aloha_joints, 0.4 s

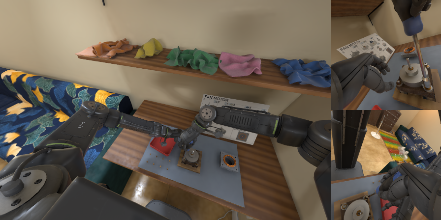R joints 87 22 -107 94 121 -61 -71, 400 6 247, -3 -10 -99, -66 75 -6, 20, tips 12 22 105, 20 53 106, 6 56 105, -8 36 47, -18 35 43. L joints 68 39 -114 92 47 5 41, 479 37 137, -3 -45 -89, -64 70 -33, 26, tips 12 -20 104, 20 -59 106, 5 -58 105, -8 -34 55, -18 -33 50. Torso joints 843. Base. Camera 132 28 755, 66 23 -71, 33 -94 0
[1.190, 0.687, -1.985, 1.602, 0.819, 0.088, 0.715, 0.32, 0.012, -0.020, 0.104, 0.020, -0.059, 0.106, 0.005, -0.058, 0.105, -0.008, -0.034, 0.055, -0.018, -0.033, 0.050, 1.522, 0.378, -1.869, 1.632, 2.118, -1.073, -1.238, 0.24, 0.012, 0.022, 0.105, 0.020, 0.053, 0.106, 0.006, 0.056, 0.105, -0.008, 0.036, 0.047, -0.018, 0.035, 0.043, 0.843, 0.000, 0.000, 0.000]

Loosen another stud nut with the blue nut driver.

[1.195, 0.689, -1.986, 1.607, 0.820, 0.087, 0.717, 0.32, 0.012, -0.020, 0.104, 0.020, -0.059, 0.105, 0.005, -0.059, 0.105, -0.008, -0.034, 0.056, -0.018, -0.033, 0.049, 1.709, 0.478, -2.102, 1.913, 1.819, -0.530, -0.313, 0.06, 0.012, 0.032, 0.102, 0.020, 0.051, 0.105, 0.005, 0.050, 0.103, -0.009, 0.035, 0.047, -0.018, 0.035, 0.043, 0.842, 0.000, 0.000, 0.000]
